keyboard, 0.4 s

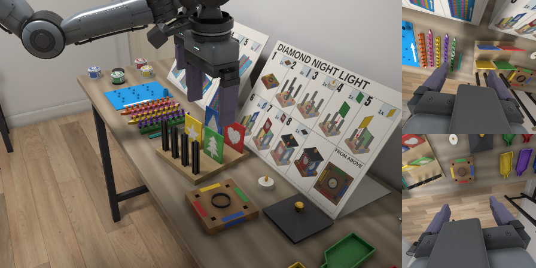R 16 299 566, 0 100 0, 51 0 -86, 94. L -29 390 939, 0 100 0, 51 0 -86, 94. Base. Camera 592, 0 54 84, 100 0 0

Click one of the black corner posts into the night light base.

B 26 94 5.6
